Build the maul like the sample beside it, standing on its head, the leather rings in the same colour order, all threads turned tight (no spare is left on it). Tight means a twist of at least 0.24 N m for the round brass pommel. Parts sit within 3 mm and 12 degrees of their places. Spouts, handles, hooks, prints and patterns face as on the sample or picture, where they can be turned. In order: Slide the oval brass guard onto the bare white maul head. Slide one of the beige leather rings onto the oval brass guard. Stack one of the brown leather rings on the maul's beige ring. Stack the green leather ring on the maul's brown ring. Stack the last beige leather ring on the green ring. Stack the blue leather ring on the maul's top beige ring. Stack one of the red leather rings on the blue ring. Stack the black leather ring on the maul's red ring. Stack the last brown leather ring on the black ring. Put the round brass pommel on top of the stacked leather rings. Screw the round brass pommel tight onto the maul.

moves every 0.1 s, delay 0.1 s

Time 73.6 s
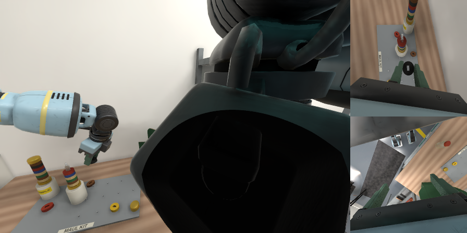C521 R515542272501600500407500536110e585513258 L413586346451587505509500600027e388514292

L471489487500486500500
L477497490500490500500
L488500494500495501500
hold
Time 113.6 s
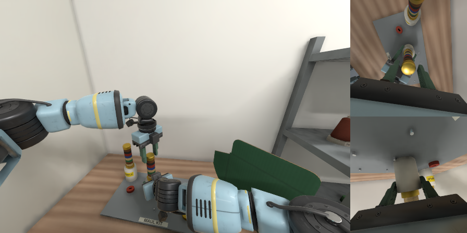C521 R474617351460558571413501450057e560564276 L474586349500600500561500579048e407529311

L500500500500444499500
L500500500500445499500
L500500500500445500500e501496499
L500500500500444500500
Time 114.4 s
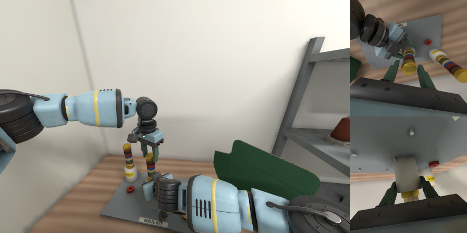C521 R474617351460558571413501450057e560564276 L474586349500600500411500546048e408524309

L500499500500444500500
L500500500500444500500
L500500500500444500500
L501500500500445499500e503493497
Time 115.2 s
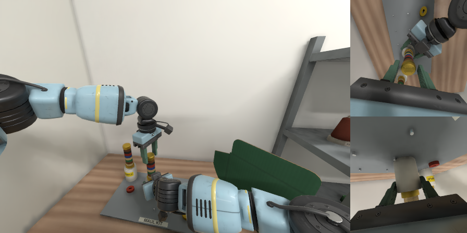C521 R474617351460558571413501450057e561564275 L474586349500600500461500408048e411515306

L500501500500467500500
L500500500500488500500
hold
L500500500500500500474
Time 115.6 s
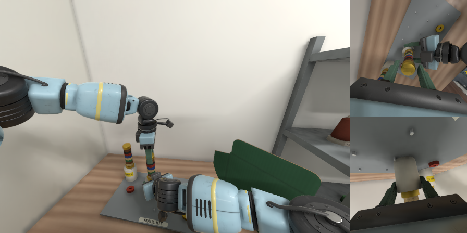C521 R474617351460558571413501450057e560564276 L474586349500600500510500401048e413512305

hold
hold
hold
L500500499500504500500
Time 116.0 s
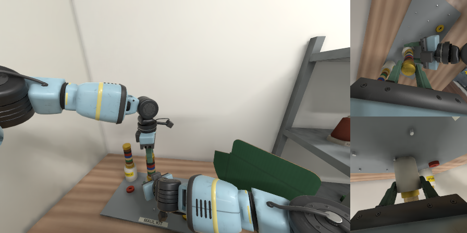C521 R474617351460557571413501450057e560564275 L474586349500600500510500401035e413512305

L500500499500523500500e494510504
L500500500500544500500e489521509
L500500500500554500500
L500500500500555500500
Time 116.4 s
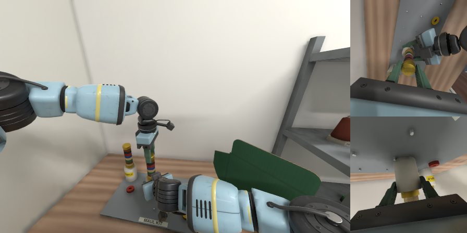C521 R474617351460557571413501450057e561564276 L474586349500600500477500403035e411517307

L500499500500556500500e495512504
L500499501500556500500
L500499501500555500500
L500499501501556500500
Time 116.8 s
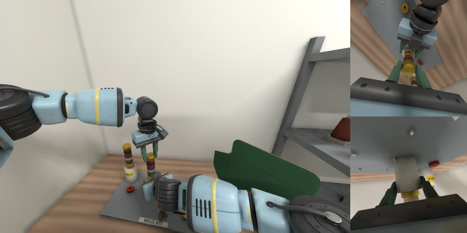C521 R474617351460558571413501450057e560564275 L474586349500600500413500450035e408522309

L500499501501556500500
L500499501501556500500e497509503
L500499501501555500500
L500499501501555500500
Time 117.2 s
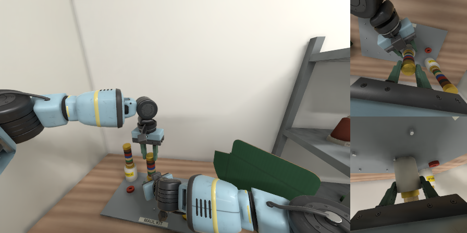C521 R475617351460558571413501450057e560564276 L474586349500600500405500530035e407525310

L501499501501556500500
L501499501501557500500e498508502
L501499501501556500500
L501499501501556500500
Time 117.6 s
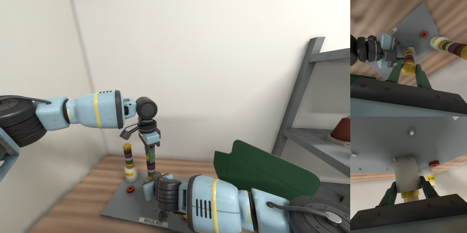C521 R475617351460557571413501450057e561564276 L474586349500600499457501590035e407528311

L501499500501556500500
L501499500501555500500e499507502
L501499500501556500500
L501499500501556500500
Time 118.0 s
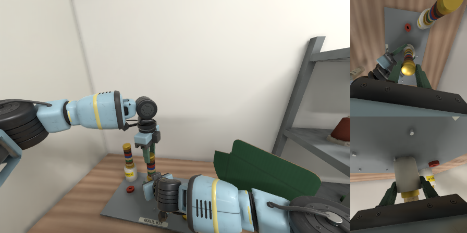C521 R474617351460557571413501450057e561564275 L474586349500600499537501593035e406530311

L501499500501556500500
L501499500501556500500
L500499500501556500500
L500499500501556500500
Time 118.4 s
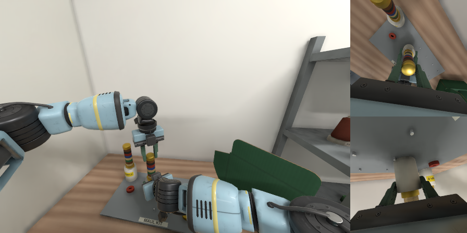C521 R474617351460557571413501450057e561564275 L474586349500600499593501536035e406532312

L500499500500556500500
L500499500500556500500e500506502
L500499500500555500500
L500499500500552500500
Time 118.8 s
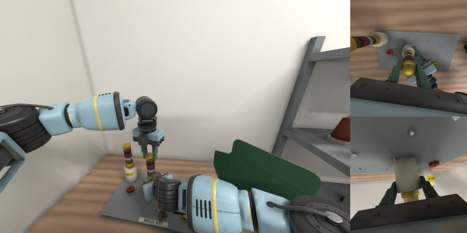C521 R474617351460557571413501450057e560564275 L474586349500600500594500465035e406533312

L499499500501533500500
L499499500501512500500
hold
L500499500
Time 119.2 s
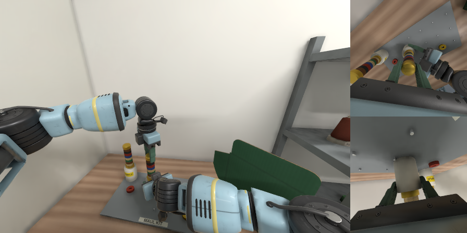C521 R474617351460558571413502450057e560564276 L474586349500600500558499418035e406534312

L500499500500500500513
hold
hold
hold
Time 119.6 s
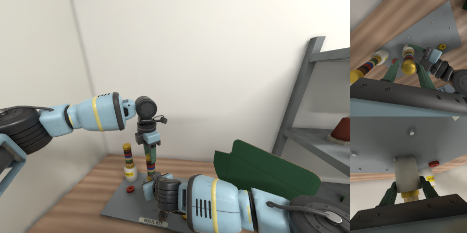C521 R474617351460558571413501450057e560564276 L474586349500600499558499418048e406534313

L500500500501496500500
L500500500500477500500e500500500
L500500500500457500500
L500500500500447500500e501498500
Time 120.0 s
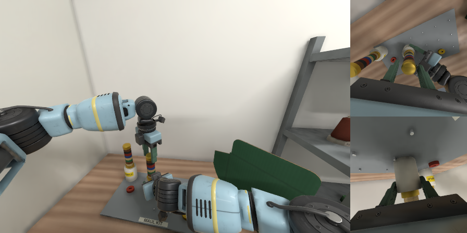C521 R474617351460558571413501450057e560564276 L474586349500600500575500433048e406534312

L500500500500444500500
L500501500500443499500
L500500500500444499500
L500500500500444500500e501496499
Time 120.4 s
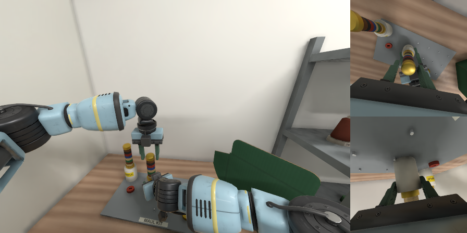C521 R474617351460558571413501450057e560564276 L474586349500600500600500498048e406532312

L500500500499444500500
L501500499499444499500
L501499500500445500500e500495498
L500500500500445500500
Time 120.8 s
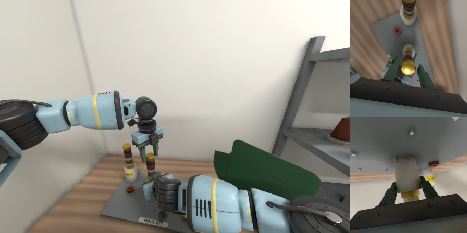C521 R474617351460558571413501450057e560564275 L474586349501600500561500579048e406530311

L500501500500444500500
L500500500500444500500
L500499500500444500500e502495499
L500500500500444499500
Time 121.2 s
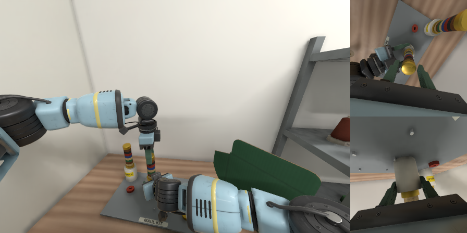C521 R474617351460558571413501450057e560564276 L474586349500600500483500599048e407527311

L500500500500445499500
L500500499500444499500
L501500500500444500500e502494498
L500500500499444500500
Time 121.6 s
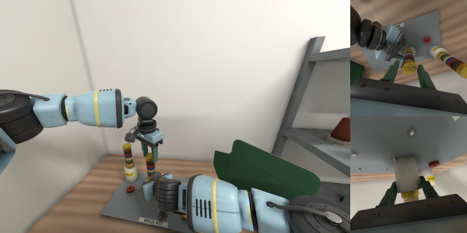C521 R474617351460558571413501450057e560564276 L474586349500600500416500555048e407524310

L500500500499444500500
L500499500500444499500
L500500499500445500500e501493497
L500500500500445500500
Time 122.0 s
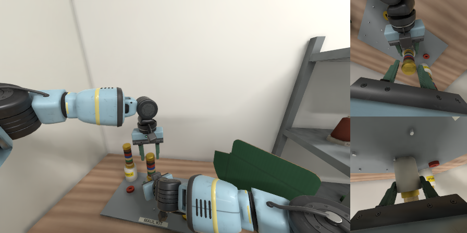C521 R474617351460558571413501450057e560564276 L474586349500600500403500476048e409521309

L501501500500444500500
L501500500500444500500
L500500499500444500500
L500500500500444500500e503492496
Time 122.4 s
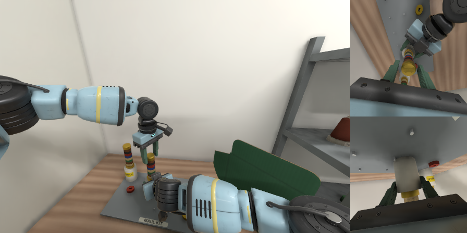C521 R474617351460558571413501450057e560564276 L474586349500600500443500418048e410517307

L500500500500448499500
L500500500500467500500
hold
L500500500
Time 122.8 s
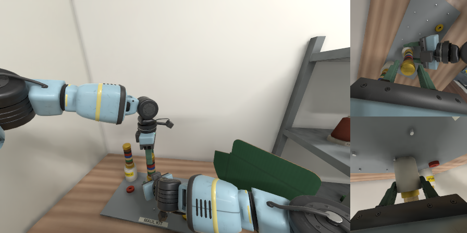C521 R474617351460558571413501450057e561564276 L474586349500600500510500400048e412513306

L500500501500500500474
hold
L500500500
hold
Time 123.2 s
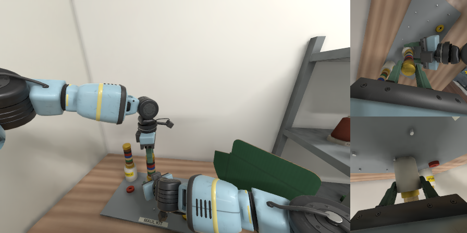C521 R474617351460558571413501450057e561564275 L474586349500600500510500401035e412513306

L500500499500504500500
L500500499500522500500
L500500500500542500500
L500500500500551500500
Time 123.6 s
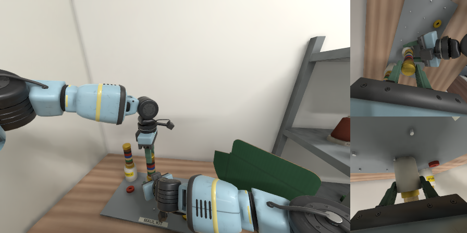C521 R474617351460557571413501450057e560564275 L474586349500600500488500401035e412514306

L500500500500553500500
L500500500500553500500
L500500501500553500500e494512504
L500500501500554500500
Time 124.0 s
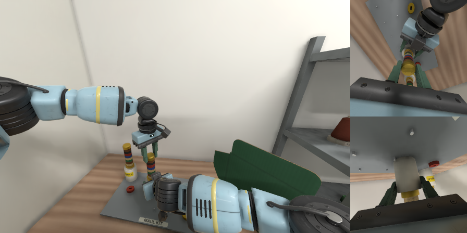C521 R474617351460558571413501450057e560564276 L474586349500600500422500438035e410518307

L500500501501554500500
L500500501501553500500
L500500501501553500500
L500500501500553500500e496510503
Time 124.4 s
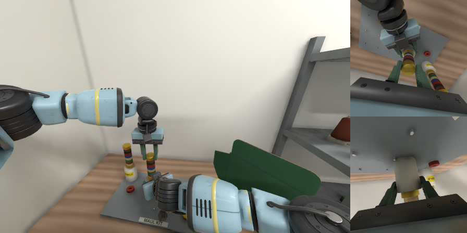C521 R475617351460558571413501450057e561564276 L474586349500600500400500502035e408522309

L501500501500554500500
L501500501501554500500
L501500501501553500500
L501500501501554500500
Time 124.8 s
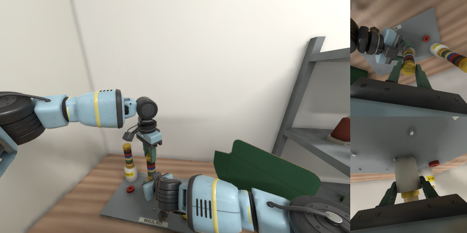C521 R475617351460557571413501450057e561564276 L474586349500600500438500579035e407525310

L501500501500554500500e498507502
L501500501501554500500
L501500500501554500500
L501500500501554500500e498508502
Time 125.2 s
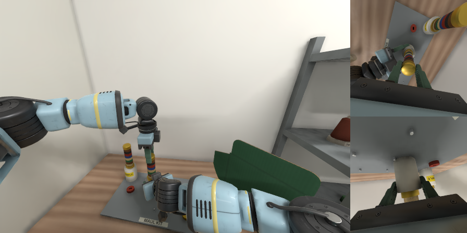C521 R475617351460557572413501451057e561564275 L474586349500600499512501599035e407528311

L501500500501554500500
L501500500500555500500
L501500500501555500500
L501499500501555500500e499507502
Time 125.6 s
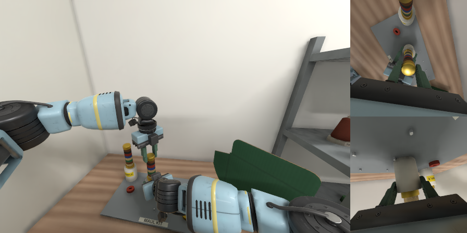C521 R475617351460557572413501451057e561564275 L474586349500600499578501562035e406530312

L501499500500555500500
L500500500500555500500
L500499499500556500500
L500499499500556500500e499505501
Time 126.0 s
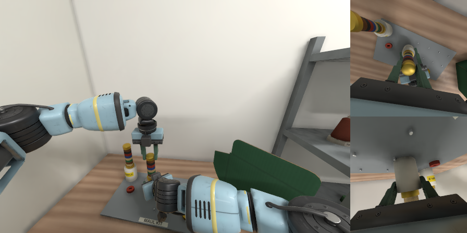C521 R475617351461558572412501452057e560564275 L474586349500600500599500489036e406533312

L500500500500553500500
L500500500500543500500
L500500500500532500500
L500500500500522500500e500503501
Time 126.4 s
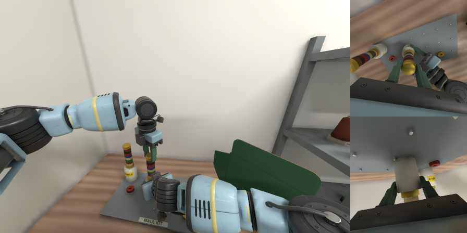C521 R474617351461558572412501452057e560564275 L474586349500600500575499434036e406534312

L499500500500514500500
L499500500500507500500
hold
L500500500
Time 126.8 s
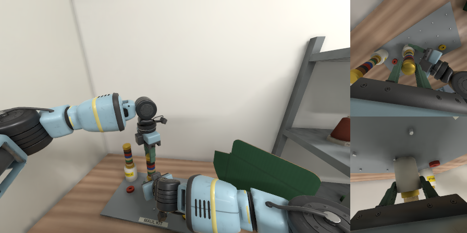C521 R474617351461558572413502451057e560564276 L474586349501600500559499419035e406535313

hold
R500500499500498501528 L500500500500502501517
hold
R500500500500499500500
hold
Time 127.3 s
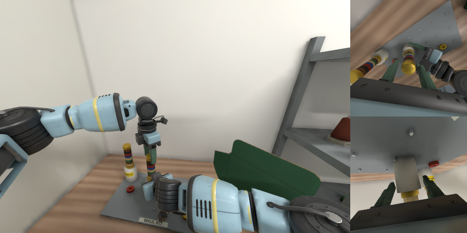C521 R474617351460557571413501450080e561564275 L474586349500600500558500418051e406535313

R501499499 L500499500
R505495493 L500492500
R509488485 L500484500
R514481476 L500475499
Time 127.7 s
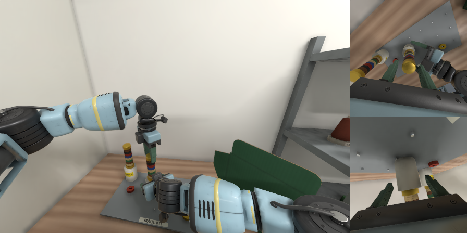C521 R476616349460558571413501450085e562563275 L474584349500600500558500418051e406534313

R517476471 L500469499
R515479475 L500472499e504492499
R510486482 L500481500
R505493490 L499491501
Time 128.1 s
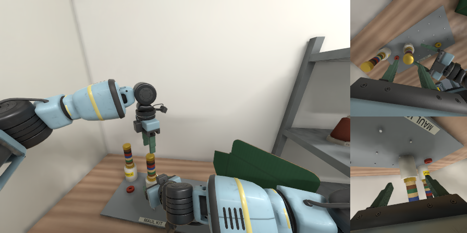C521 R482607338460557571413501450085e573558274 L474573349500600500557500418051e407530312

hold
hold
hold
hold
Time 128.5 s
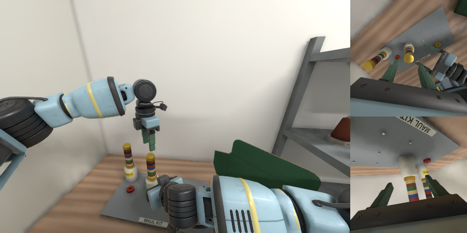C521 R483606337460557571413501450085e575556273 L474571349500600500558500418051e408529312

hold
hold
hold
hold
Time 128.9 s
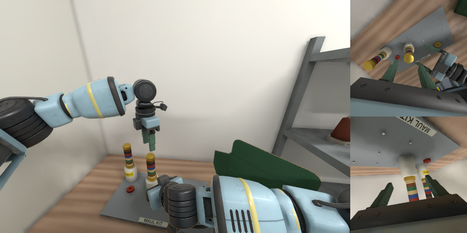C521 R483606337460557571413501450085e575556273 L474571349500600500558500418051e408529312

hold
hold
hold
hold
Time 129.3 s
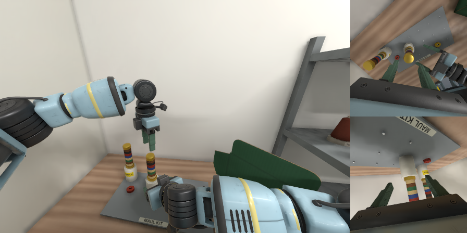C521 R483606337460557571413501450085e575556273 L474571349500600500558500418051e408529312

done
